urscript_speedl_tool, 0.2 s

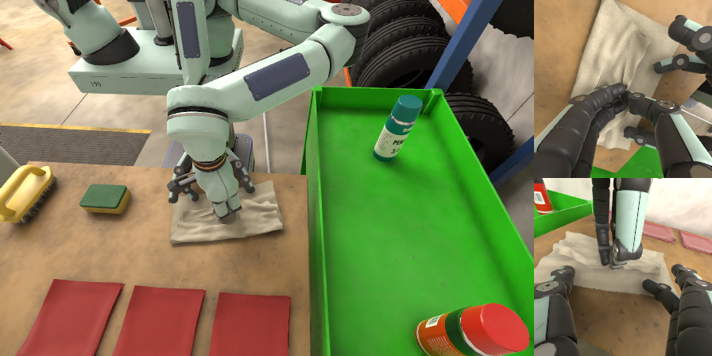R -144 521 354, 16 43 -89, -97 -10 -22, 137, tips 0 -92 176, 15 91 178, -15 45 176. L -117 520 313, -5 100 7, -55 -8 83, 0, tips 0 7 176, 15 -5 179, -15 -4 178. Camera 1345, -2 80 60, 100 2 0

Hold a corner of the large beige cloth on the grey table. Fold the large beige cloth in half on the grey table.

speedl(in_tool([0.000, 0.000, 0.000, 0.00, 0.00, 0.00]), a=5) # right
rq_move(27) # right
set_thumb([0.000, 0.000, 0.000]) # right
set_index([0.000, 0.000, 0.000]) # right
set_middle([0.000, -0.051, 0.006]) # right
speedl(in_tool([0.001, -0.003, -0.011, 0.00, 0.00, 0.00]), a=5) # left
rq_move(255) # left
set_thumb([0.000, 0.000, 0.000]) # left
set_index([0.000, 0.000, 0.000]) # left
set_middle([0.000, 0.000, 0.000]) # left
